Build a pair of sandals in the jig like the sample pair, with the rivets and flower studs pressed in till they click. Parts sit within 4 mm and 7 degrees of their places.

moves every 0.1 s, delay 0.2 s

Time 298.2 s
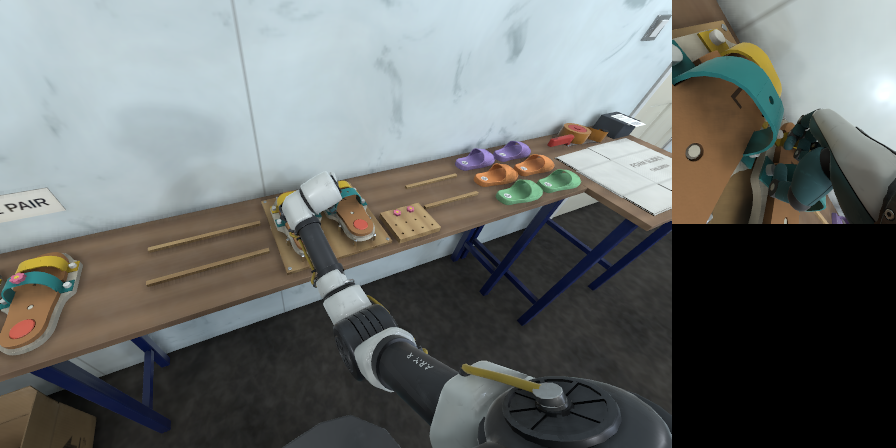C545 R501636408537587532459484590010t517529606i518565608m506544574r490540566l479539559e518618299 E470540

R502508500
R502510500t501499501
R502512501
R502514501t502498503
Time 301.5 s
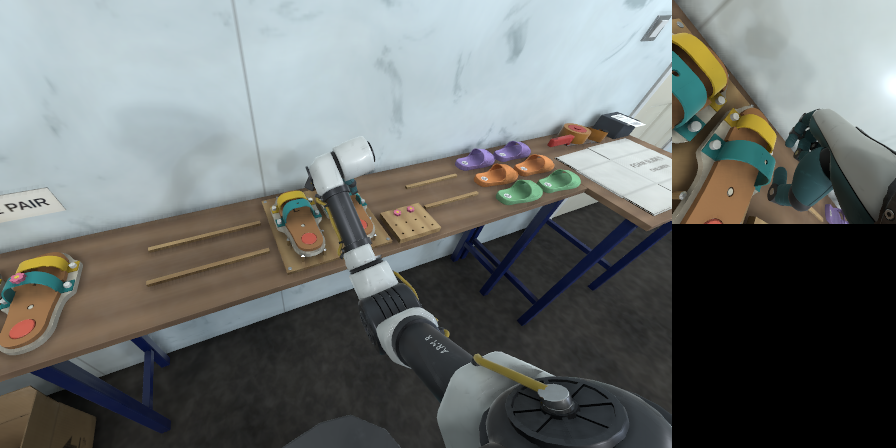C545 R519620409528593524460489591017t517525606i517569608m506544574r490540566l479539559e534613308 E470540

R554513504492499510500
R554513504492499509500
R554514504492500509500
R554514504492500510500
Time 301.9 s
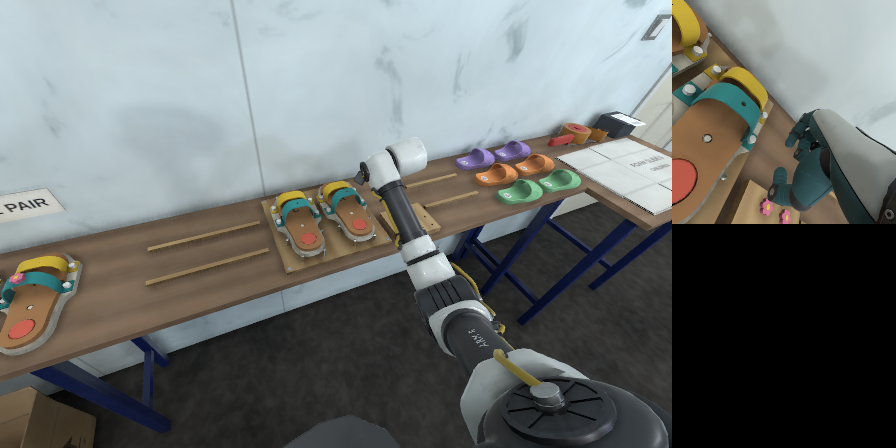C545 R541627411515598513461494592017t517525606i517569608m506544574r490540566l479539559e558608309 E470540

R549515503493500509500
R542517502494500508500
R525518501496500505500
R511516500
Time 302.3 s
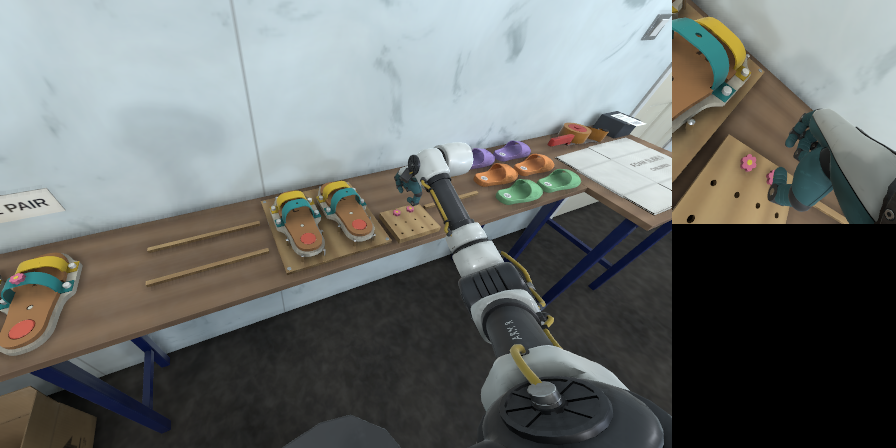C545 R562635412501600501461499592017t517525606i517569608m506544574r490540566l479539559e571599310 E470540

R502510499
R500503498
hold
hold
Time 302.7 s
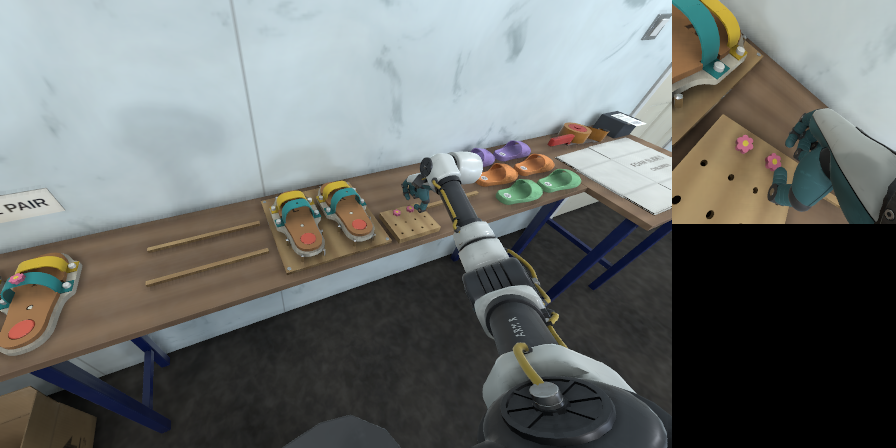C545 R564639412500600500461500592017t517525606i517569608m506544574r490540566l479539559e571599311 E470540

hold
R499504498
R499510497
R499513497
R499510498500499501500
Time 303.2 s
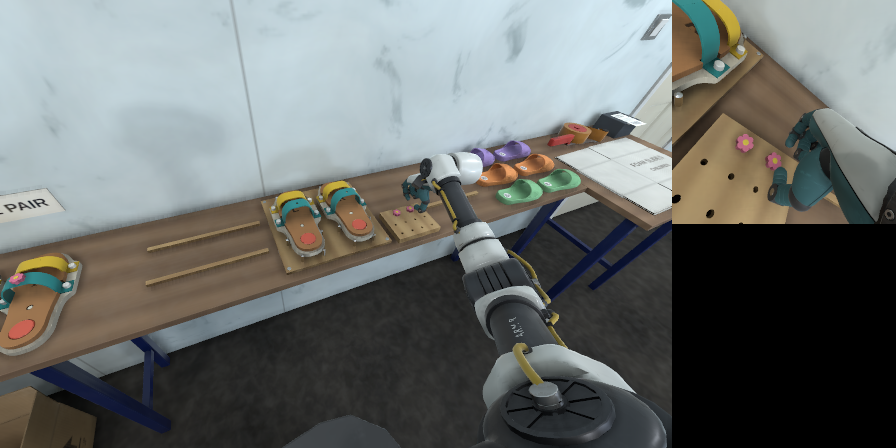C545 R564642412500600500461500592017t517525606i517569608m506544574r490540566l479539559e571599310 E470540

R499505498
R500500498500500500500
hold
Rt501505500i501495500
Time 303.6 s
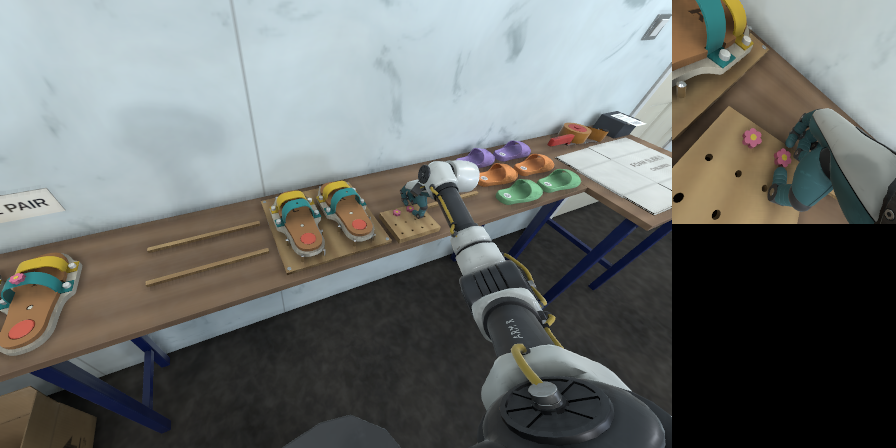C545 R564645412500600500461500592017t517525606i517569607m506544574r490540566l479539559e570600310 E470540

hold
hold
Ri500496501
Ri500496501
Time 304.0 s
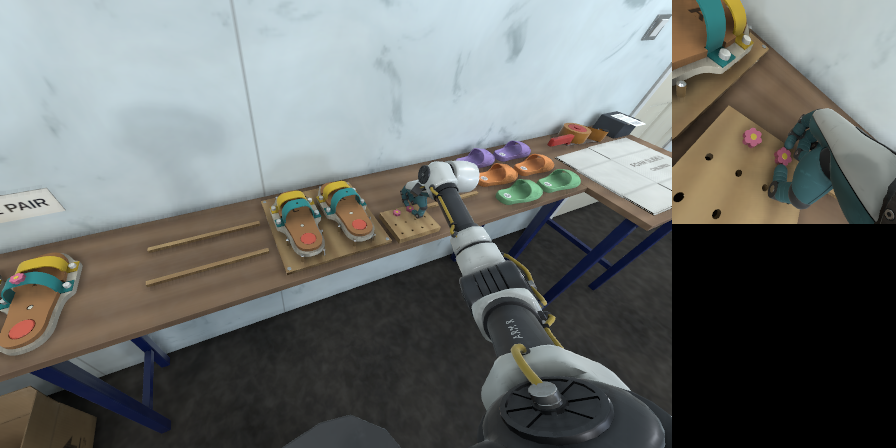C545 R564645412500600500461500592011t518528606i518565607m506544574r490540566l479539559e570600310 E470540

Rt499497500i500496501
Rt499500499i500499499m500500499
Rt500503498i500498498m500500497r500500497l500501498
Rl501500497
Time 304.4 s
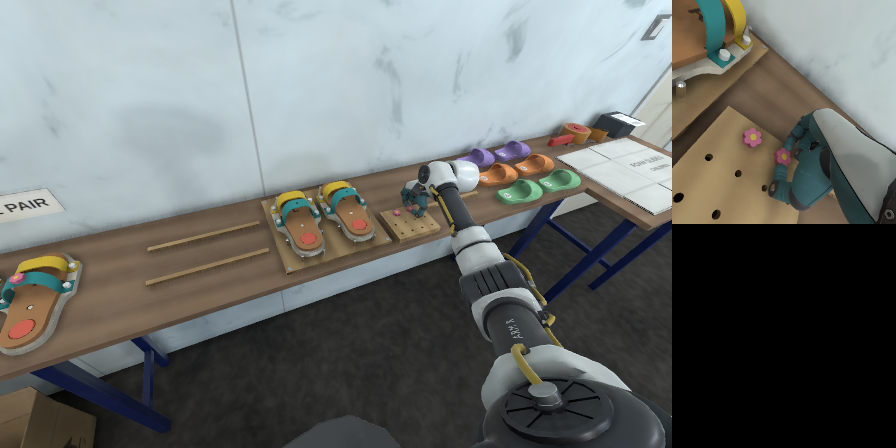C545 R564645412500600500461500592011t517527606i518562607m506544574r490540566l479539559e570600310 E470540

Rt501504499i501497499m500500497r500500497
Rm500500497r500500497l501501498
Rt500502500i500497500m500500497r500500497l500500498
Rm500500497l500500498
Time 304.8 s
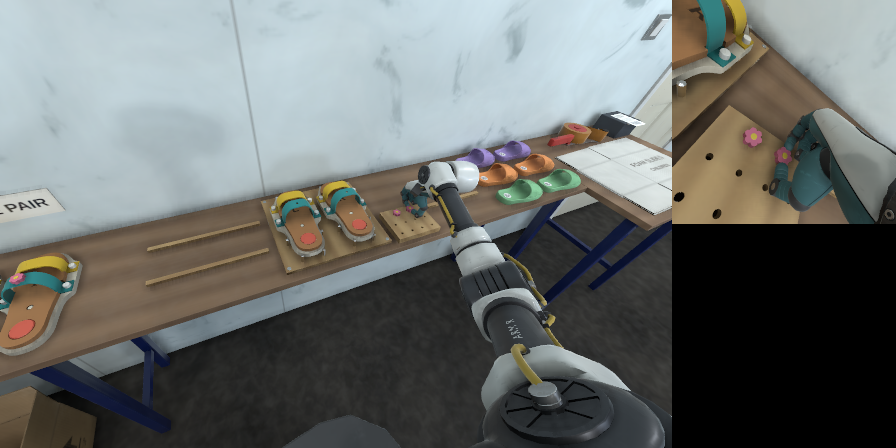C545 R564645412500600500461500592008t518530606i518563607m506544570r490540562l479539556e570600310 E470540

Rt500502499i500496499m500500497r500500497l500500498
R499496499m500500497r500501498l500501498
R499492499m500500497
R499487499t500501499m500501498r499501499l500501499
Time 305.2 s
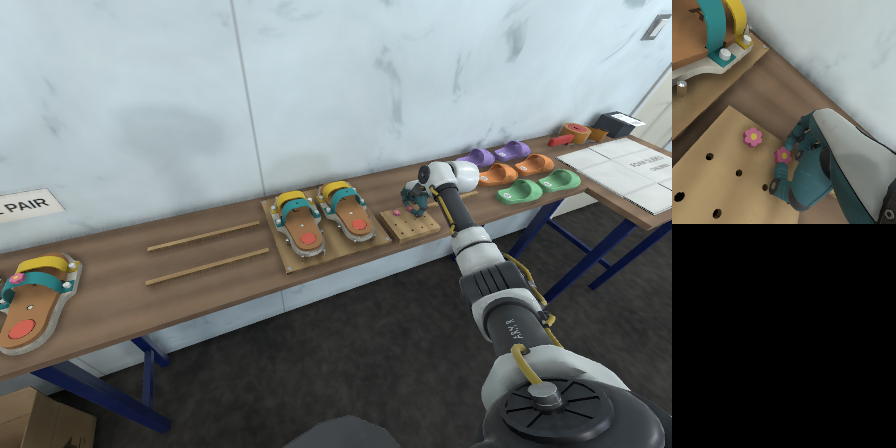C545 R564645412500600500461500592008t518530606i518563607m506544567r490540559l479540554e570600310 E470540

R500482498i501497499m500501500r499501499
R498476498t500500499m500500501r500501500
R494468497500501500500m500499502r500500501l500500501
R482466495500503500500m500499502
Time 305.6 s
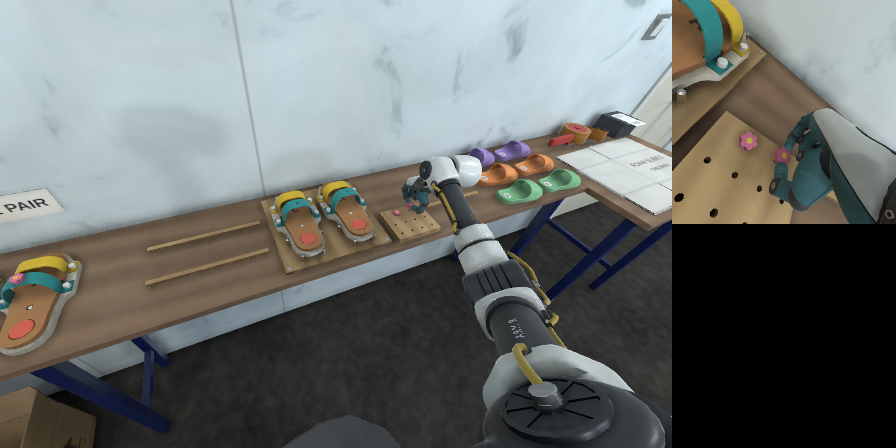C545 R563637412500600500461500592009t518530606i518563608m506544566r490542558l478541553e572599310 E470540

R466473491500506500500i500498499r500500502l501499502
R452481488500509500500
R445484487500510500500
R445485488500510500500
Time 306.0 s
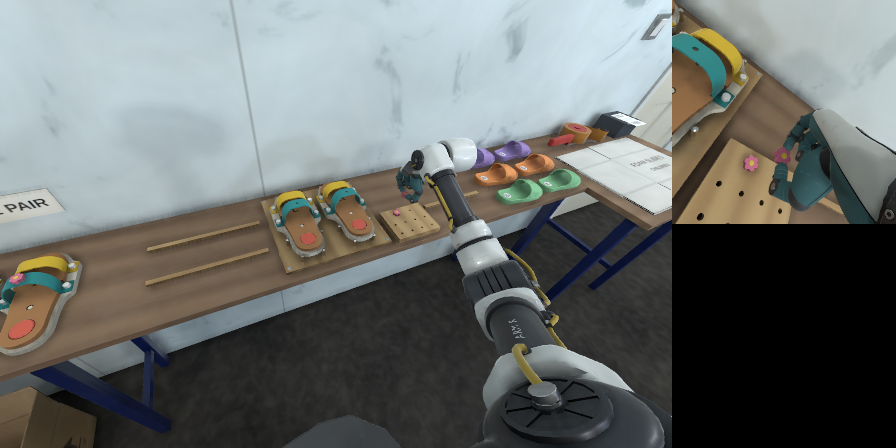C545 R548627409500600500470500596008t518530606i518563608m506544567r490542560l479540555e569602310 E470540

R444485488500511500500t500502500i501496499
R444484487500511500500r500500499l500501499
R444484487500510500500t500503499m500501499r500500498
R445484487500510500500t500504498i500495498m500501498l500501498
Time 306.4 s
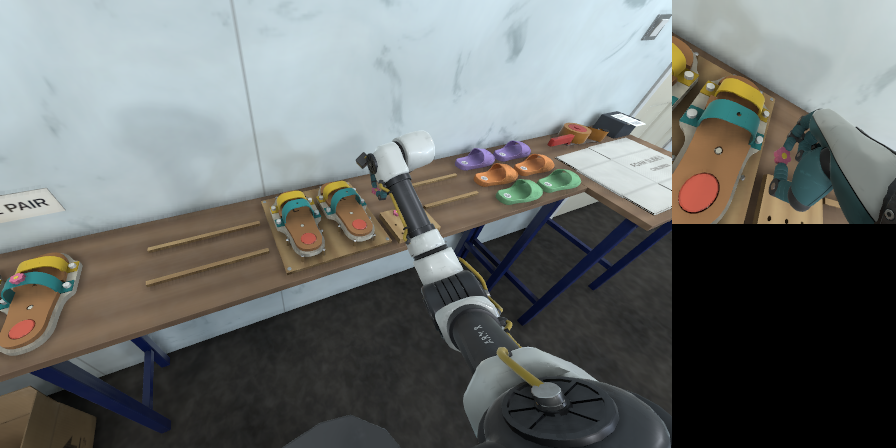C545 R528622404500600500484500599008t518530607i518562608m506544567r490542560l479540555e550609310 E470540

R444485487500510500500r500501498
R444485487500510500500t500503499
R445485487500510499500
R447487488500510499500t500502499i501496498
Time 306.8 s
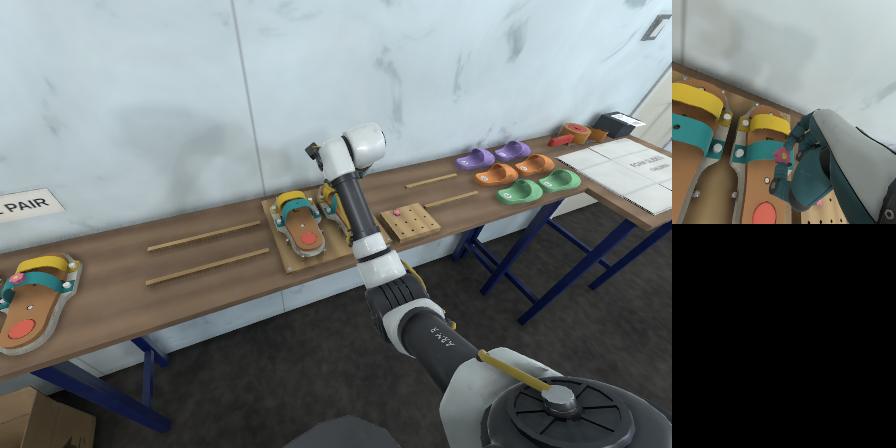C545 R503616399499600500500500600008t518530607i518562608m506545565r490542558l479541553e525610309 E470540

R451490489500510500500t500501499m500499501r500499501l500500501
R459499490500508500500i501497499m500499502l500499501
R473510493500505500500r500499502
R485518496l501499501
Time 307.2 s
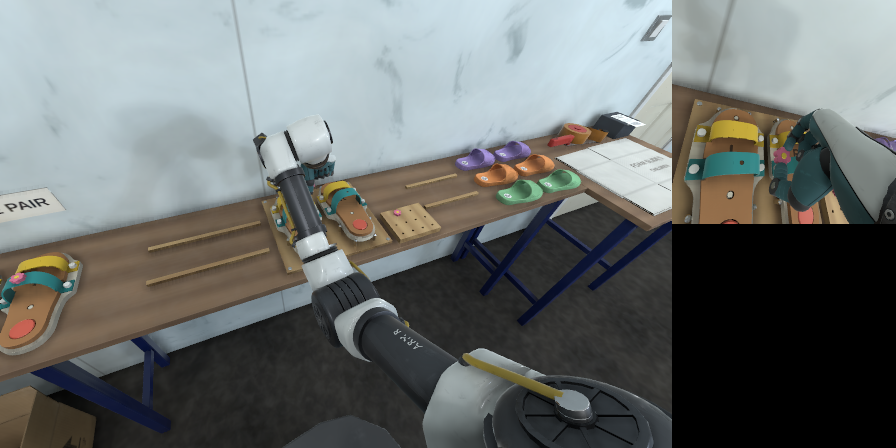C545 R486614396500600500512500599008t518530607i518562608m506544566r490542559l478541553e505605306 E470540

R494520498500501500500
R498515498
hold
hold
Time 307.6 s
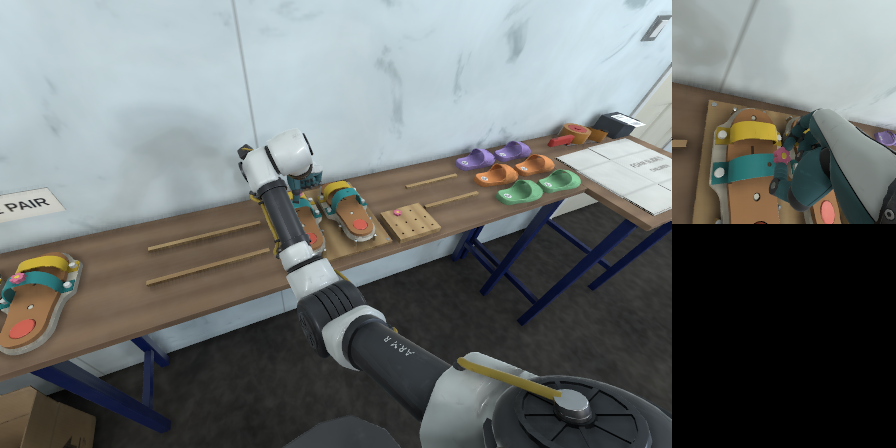C545 R482622395500600500514500599008t518530606i518563608m506544567r490541560l479540554e503607302 E470540

hold
R499500497
R499502496
R499503496
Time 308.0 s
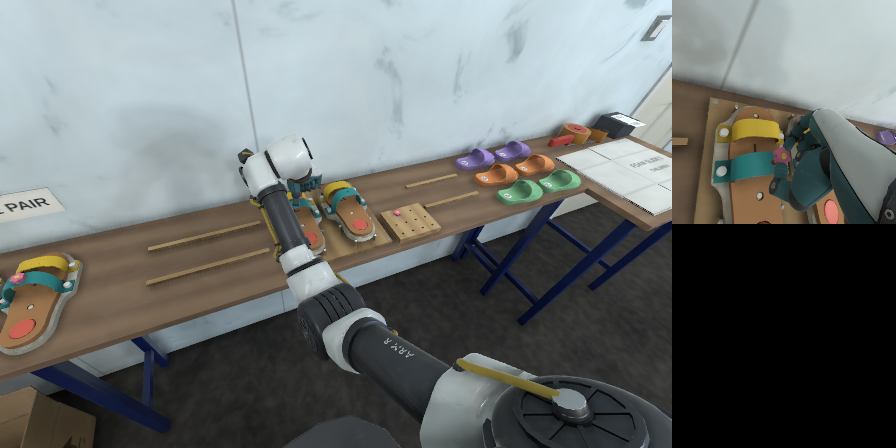C545 R481623394500600500514500599008t518530606i518563608m506544567r490541560l479540554e503608302 E470540

R499501497
R499501497
R500501498
R500502498
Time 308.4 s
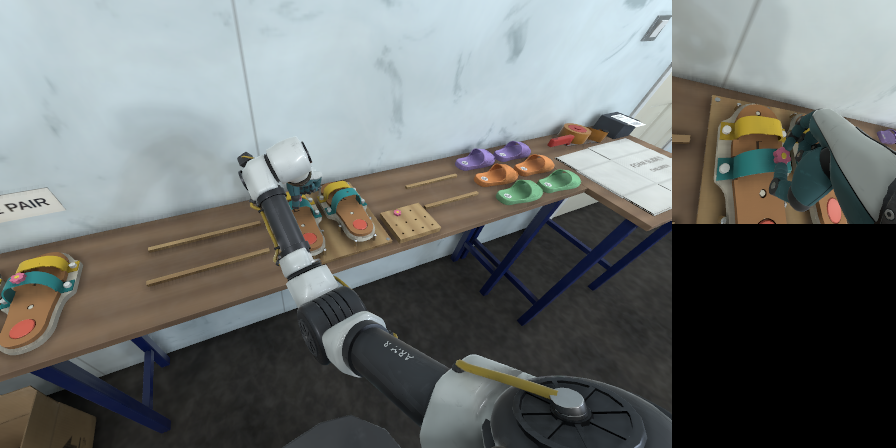C545 R481624394500600500514500599008t518530606i518563608m506544567r490541560l479540554e503609301 E470540

R500502499
R500501499
R500500499
hold
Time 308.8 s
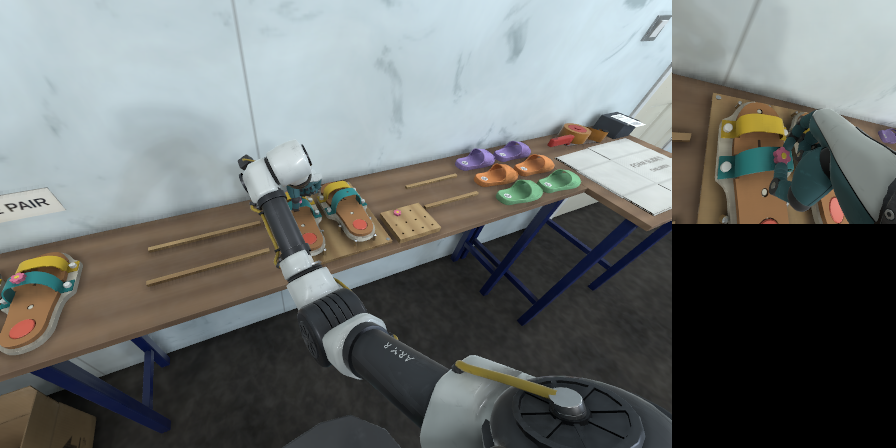C545 R481625394500600500514500599008t518530606i518563608m506544567r490541560l479540554e504609301 E470540

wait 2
Rt500501500i500498499
Rt501500500i500499500
Rt500498500i500502500
Rt500495500i500504500
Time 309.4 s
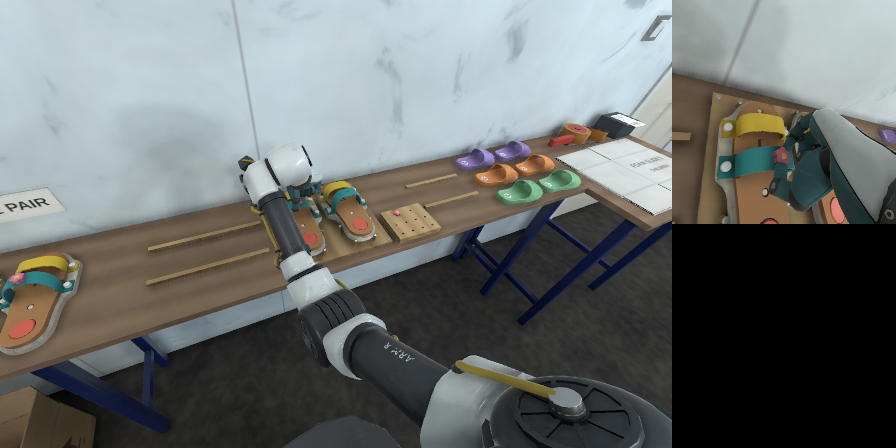C545 R481625394500600500514500599008t518530607i518563608m506544567r490541560l479540554e504609301 E470540

Rt499493501i500507499m500500502r500500502l500500501
Rt499496500i499505500m500500504l500499502
Ri499503500m500500505r500500503l500499503
Rt499501499i499500500m500500504
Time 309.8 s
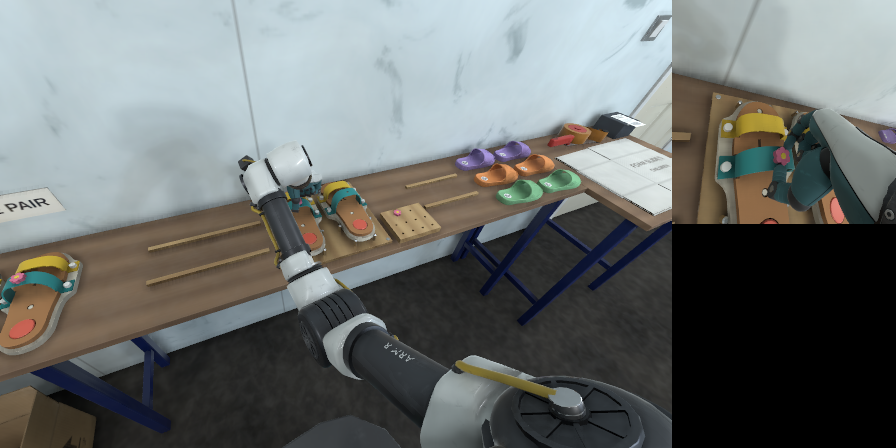C545 R481625394500600500514500599016t518524607i518568608m506544568r490541561l479540555e504609301 E470540

R499496499m500500503r500500502l500500502
R499491501501500500500r499500502l500500502
R500488505503499500500
R500490510505499499500m500500501r500500502
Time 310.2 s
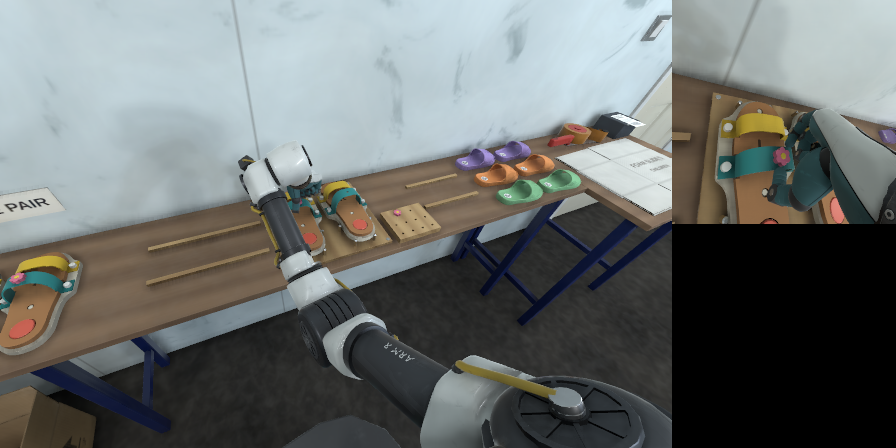C545 R481625394500600500514500599017t517524607i517569608m506543573r490541564l479539558e503609301 E470540

R500495511505499499500r500499501
R500498508503499500500
R500501504502499500500
R500503501
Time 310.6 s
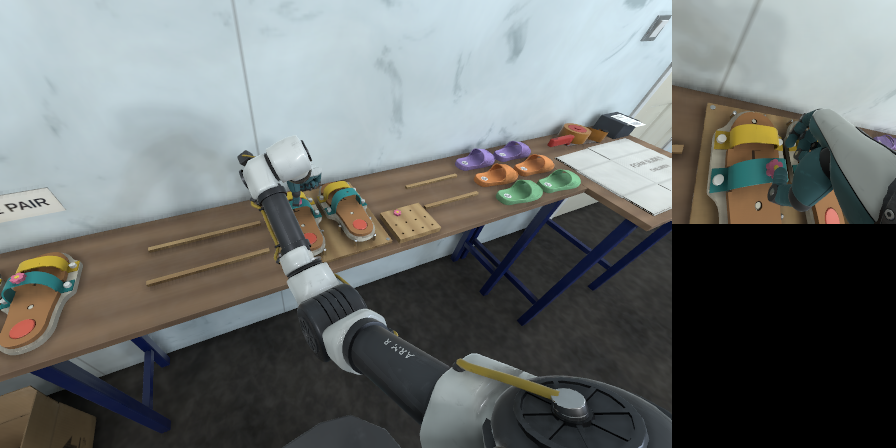C545 R481622399501600506513494599016t517525606i517569608m506543574r490540566l478539559e504607302 E470540

R500505499
R500506498
R500509498
R500511499
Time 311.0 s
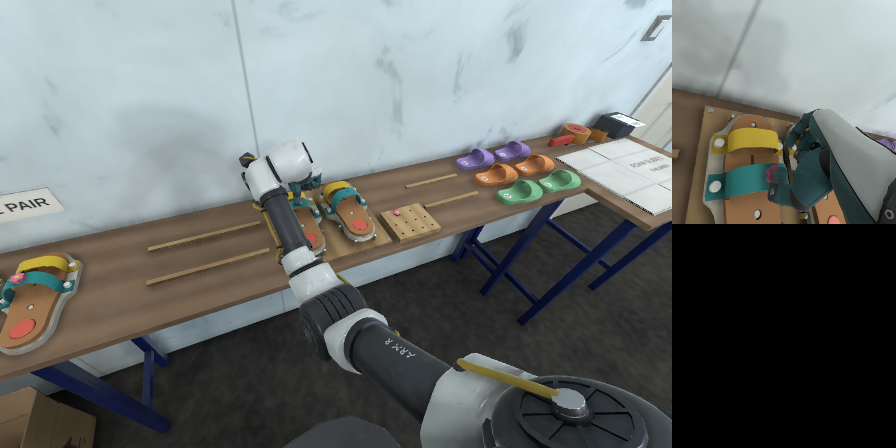C545 R481623400500600507512493599016t517525605i517569608m506543574r490540566l478539559e504608303 E470540

R500513499t501499502
R500515499
R501517499
R501518499t501497504
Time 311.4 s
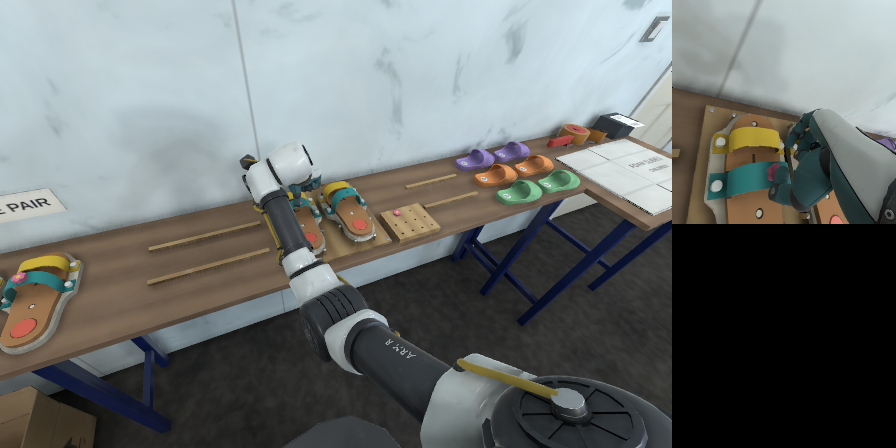C545 R481624400500600508512492599015t516526604i517569608m506543574r490540566l478539559e504608303 E470540

R500519500
Rt501496506
Rt501495507
hold
Rt502494508
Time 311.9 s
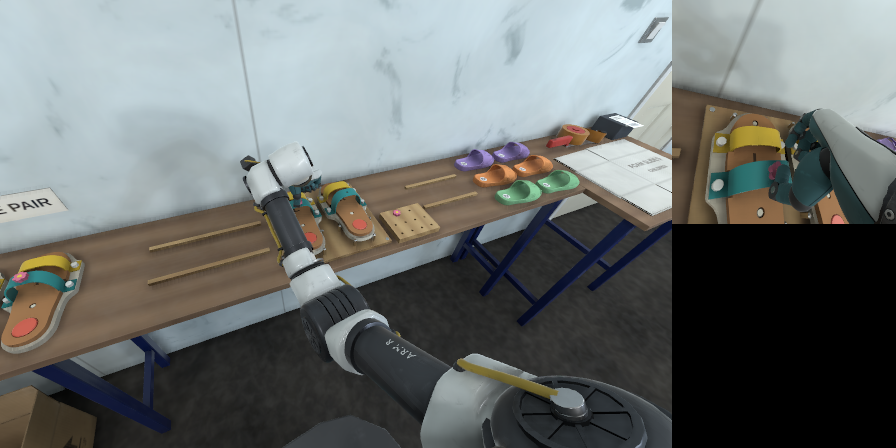C545 R481625401500600508512492599014t516527603i517569608m506543574r490540566l478539559e504608304 E470540

R501517500t502494508
R501507500t502493508
R501494500t502493508
R501479500t501493507
R504466499t501494505
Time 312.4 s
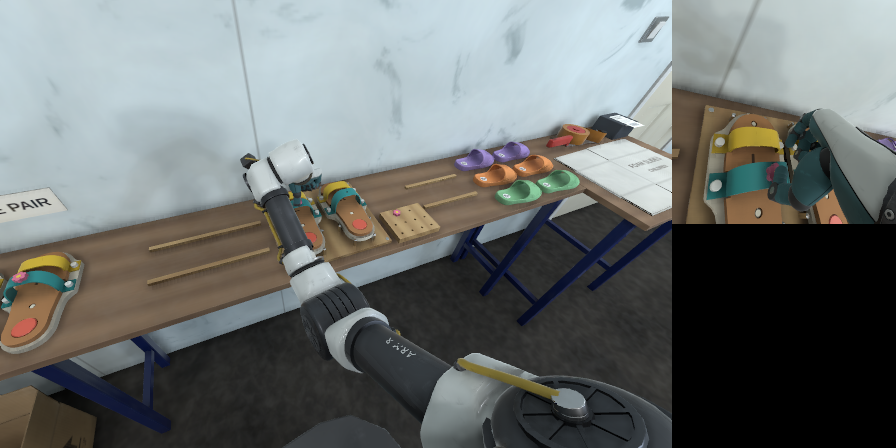C545 R482622400500600506512494599019t518523610i517569608m506543574r490540566l478539559e504607303 E470540

R517472499501497500500t499501498
R533488501500493500500t499504495
R547505503499490499500
R553510505499489500500t499503497
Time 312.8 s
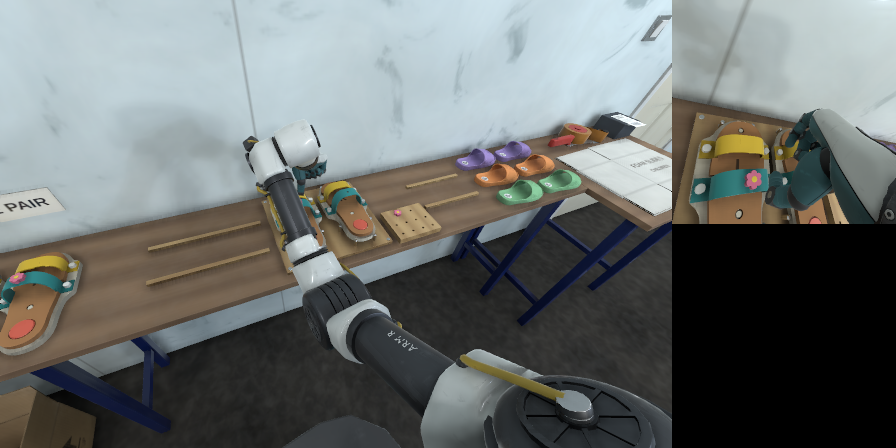C545 R491615401500600506506494600019t518522608i517569608m506543574r490540566l478539559e509607307 E470540

R555513506498489500500
R554512505498489500500
R555512505498488500500
R555512505499488500500
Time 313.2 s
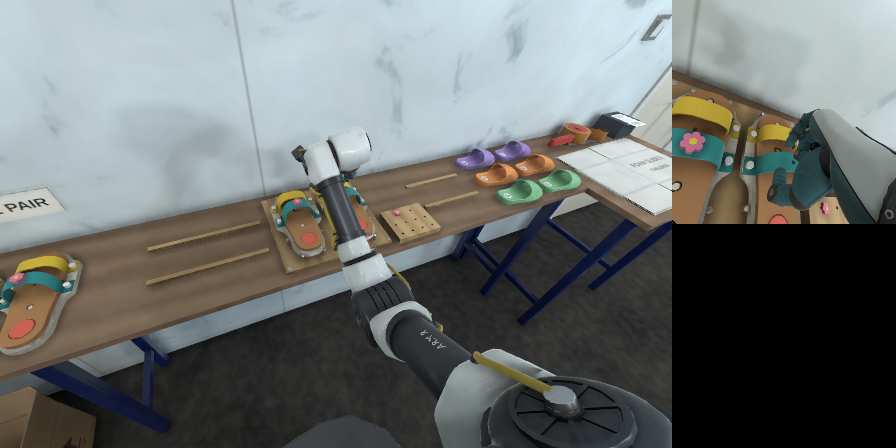C545 R511620403500600504492496600017t517524607i517569608m506543574r490540566l478539559e531611309 E470540

R555512505499488500500
R554512505499489500500
R554513505499489500500
R552514504498489500500
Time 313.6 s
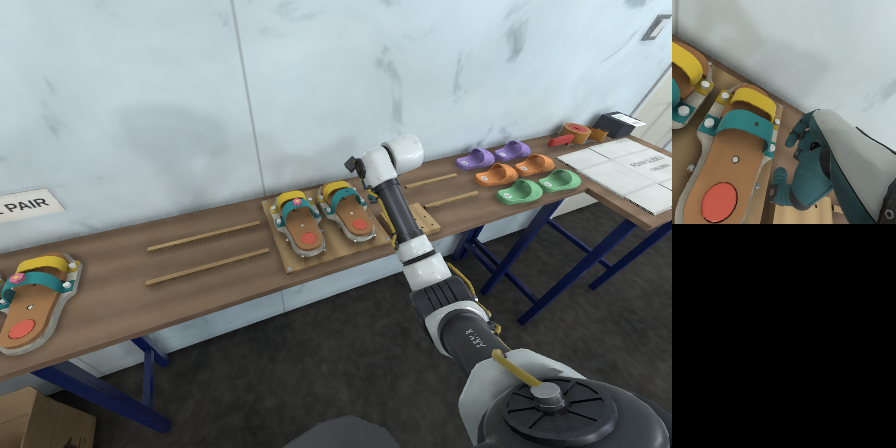C545 R533626405500600502475498597017t517524606i517569608m506543574r490540566l478539559e557609309 E470540

R541517503499491500500
R527521502500494500500
R514523500500497500500
R506519499
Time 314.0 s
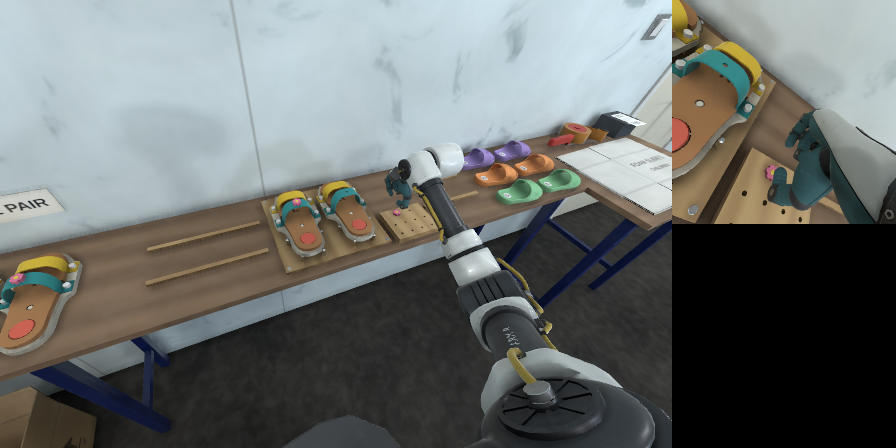C545 R552635407500600500462500592017t517524606i517569608m506543574r490540566l478539559e571603307 E470540

R501511499
hold
hold
hold
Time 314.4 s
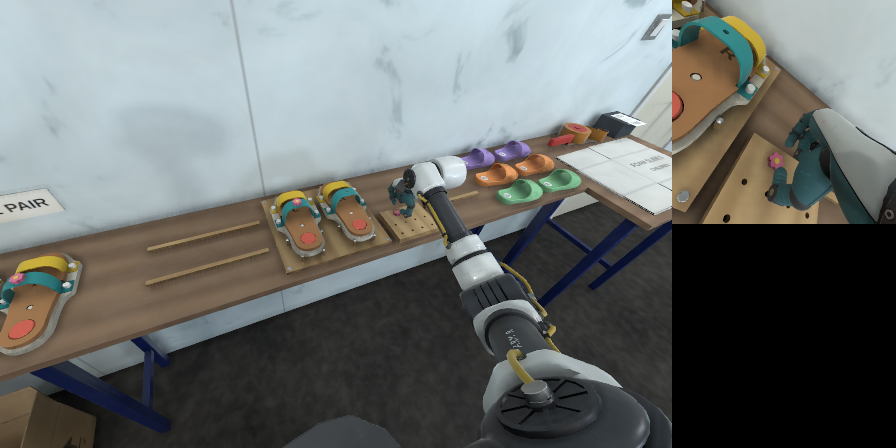C545 R553640407500600500462500592017t517524606i517569608m506543574r490540566l478539559e571604306 E470540

R499504499
R500510499
R500513499
R500510499
hold
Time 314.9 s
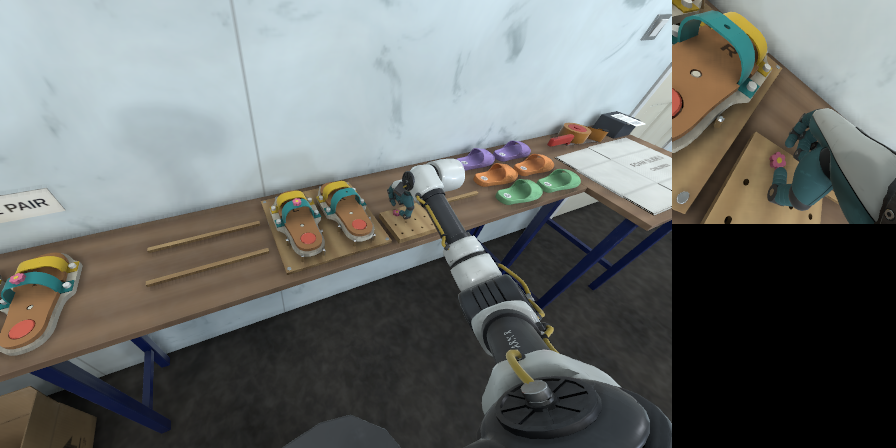C545 R553644407500600500462500592017t517524606i517569608m506543574r490540566l478539559e570605306 E470540

R500500498500500499500
Rt501504500i501495500
hold
hold
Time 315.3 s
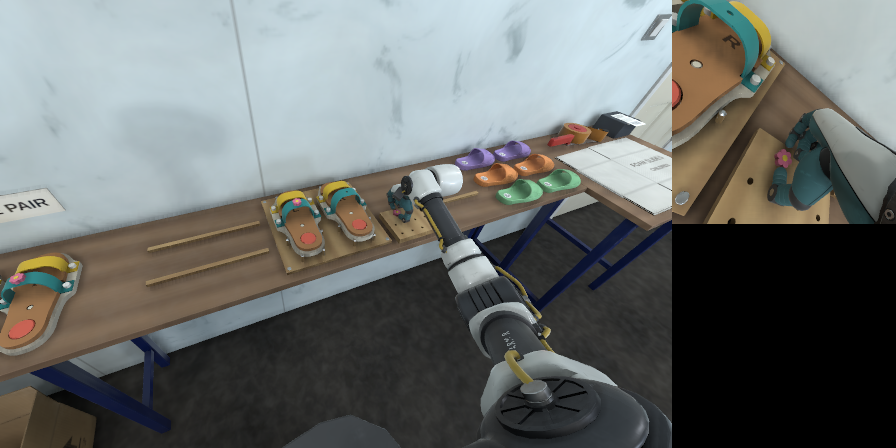C545 R553645407500600500462500592016t517525607i517568607m506543574r490540566l478539559e569606306 E470540

Rt500503500i500496501
Ri500496501
Rt499498500i500496501
Rt500500499i500499499
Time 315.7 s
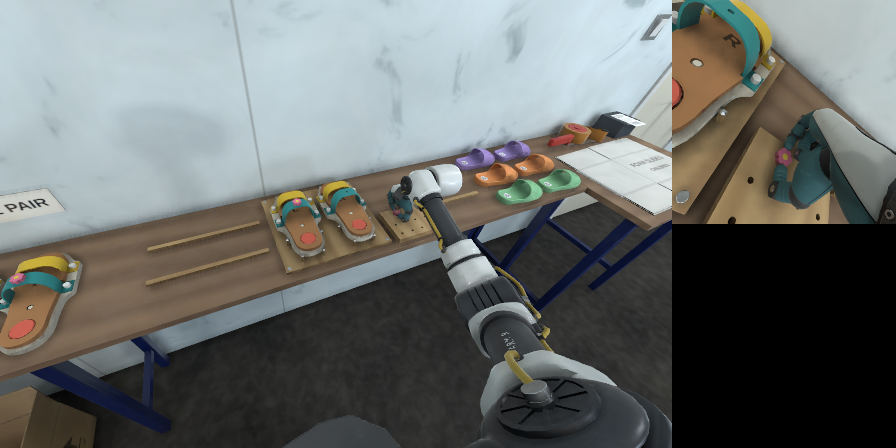C545 R553645407500600500462500592010t517528607i518563608m506543574r490540566l478539559e569606306 E470540

Rt500503498i500498498m500500497r500501498l501501498
Rr500500497
Rt501504499i501497499m500500497l501500497
Rm500500497r500500497l500500498
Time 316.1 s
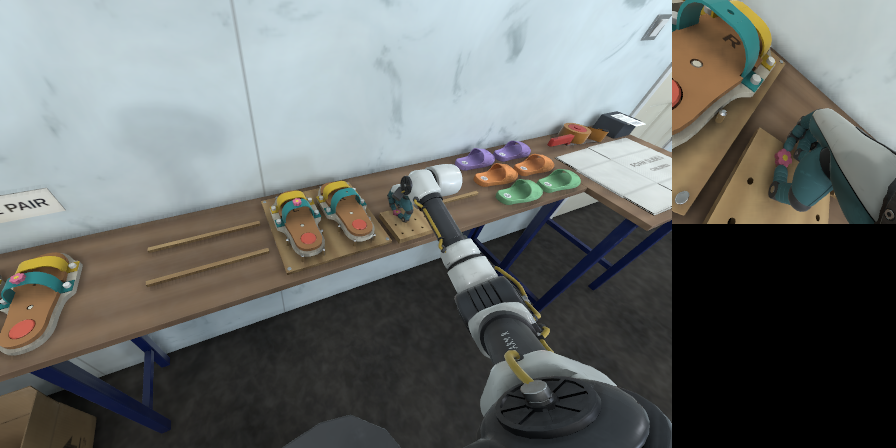C545 R553645407500600500462500592009t517529606i518563607m506543572r490541564l479540558e569606306 E470540

Rm500500497r500500497l500500498
Rt500502499i500496499m500500497l500500498
Rm500500497r500500497l501501498
R499497499
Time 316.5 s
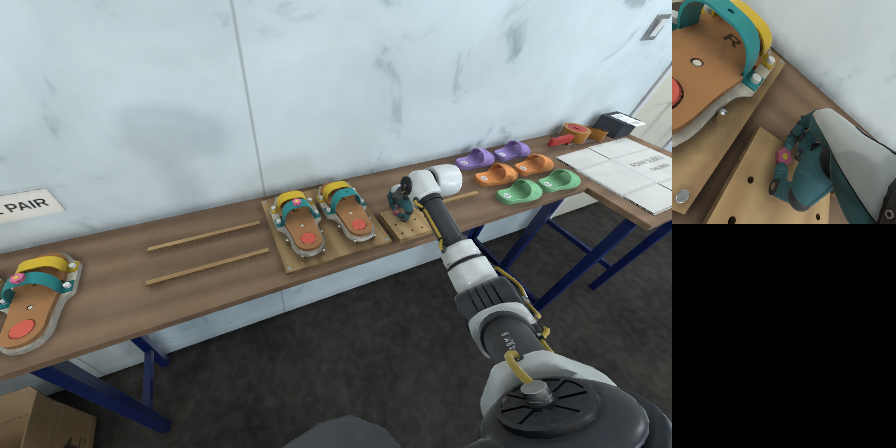C545 R553645407500600500462500592008t518530606i518563607m506543569r490540561l479540555e569606306 E470540

R499492499m500500497r500501498l500501498
R499487499t499501499m500501498
R499482499t499500499i500497499m500501499r500502499
R492479499500502500500m500500501r500501501l500500501
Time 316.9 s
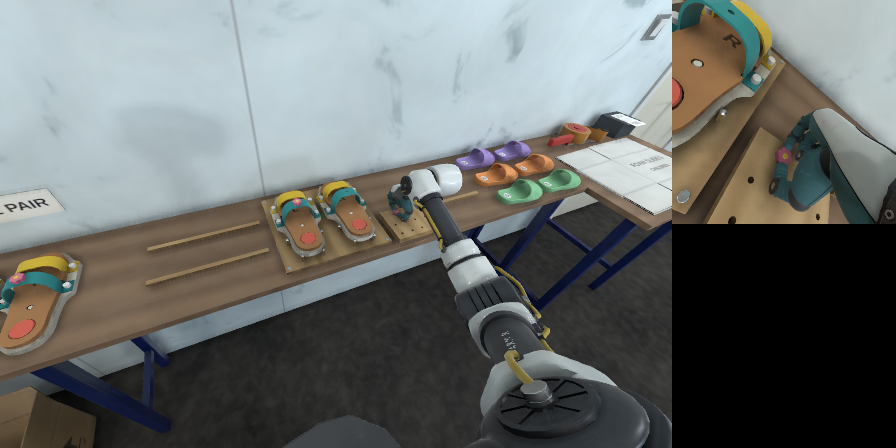C545 R553643407500600500462500592008t518530606i518563607m506544565r490541559l478541553e570605306 E470540

R479476499500507500500m500500502
R464475499500513500500l501500502
R454474500500517500500
R449472500500519500500
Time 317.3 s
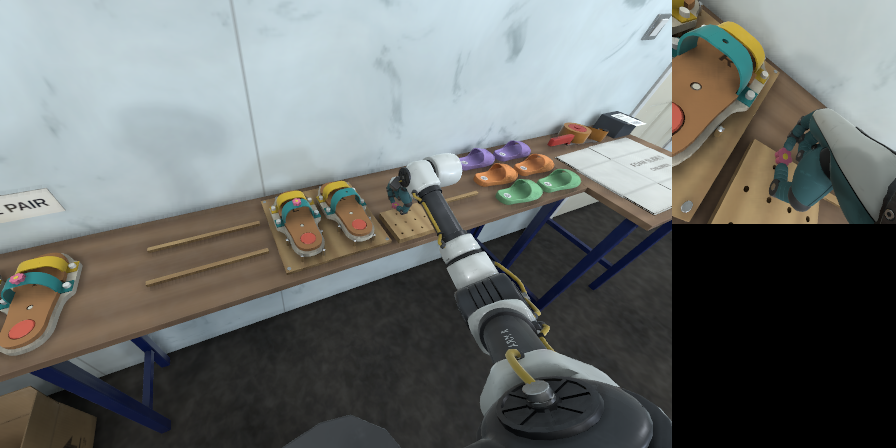C545 R547636407500600500468500595009t517529606i518563607m506544567r490542559l478541554e564606308 E470540

R448471500500519499500
R449472499500519499500t500501500m500500501
R453475499500518499500
R464484499500514500500t500502500i501495499m500500499l500500499
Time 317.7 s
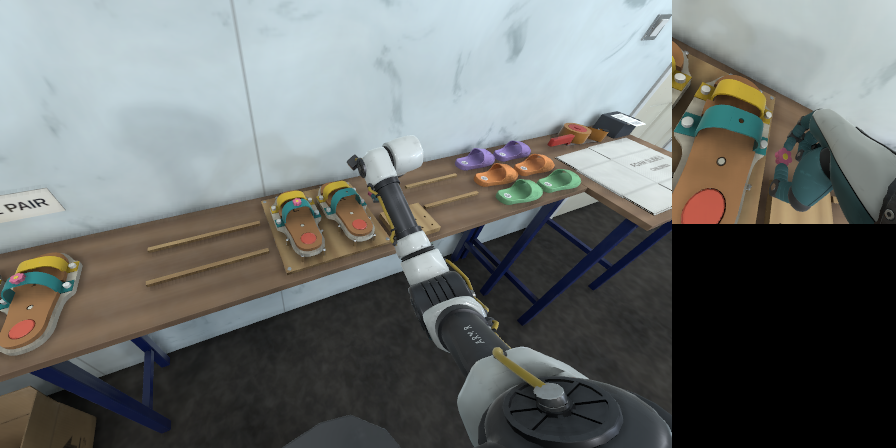C545 R524624408500600500497500600009t517529606i518563607m506544567r490542560l479541554e540608312 E470540

R480498499500508500500t500502499i501496499r500500499
R493506499t500501499m500500499
Rm500500501r499500500
Rr500500501l500500501
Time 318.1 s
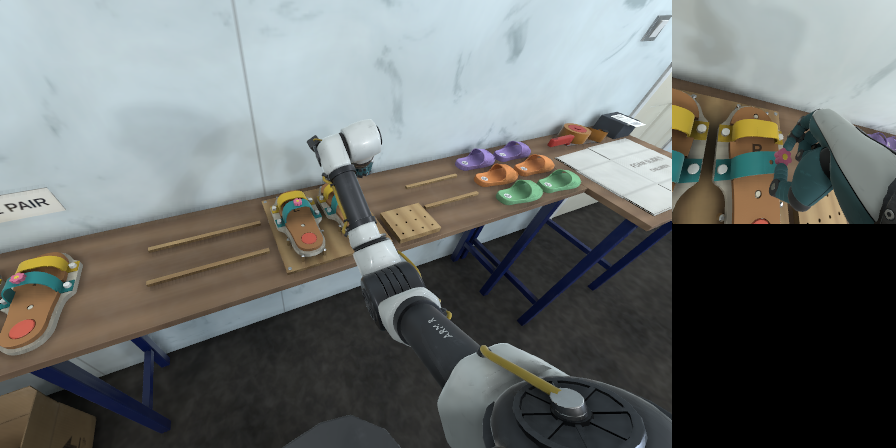C545 R514621408500600499511500599009t518529607i518562608m506544566r490542559l479541554e528606313 E470540

hold
hold
R500501498
R501504497
R501504497
